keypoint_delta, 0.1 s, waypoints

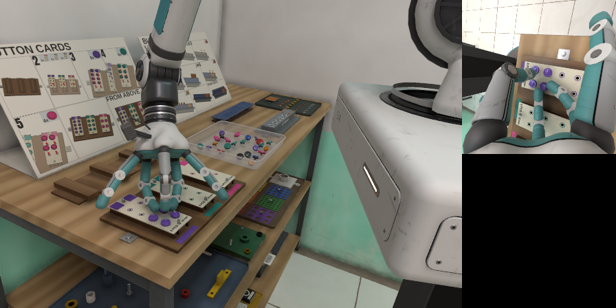R -95 346 527, 14 82 -55, -21 57 79, 30, tips 0 -22 146, 103 -34 137, 14 18 146, -15 19 146, -103 -34 137. Base. Camera 393, 3 41 91, 100 -8 0

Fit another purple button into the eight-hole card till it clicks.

R500499499503493491498506509t500495501i509497493m502505501r499504501l490497493 B500500500
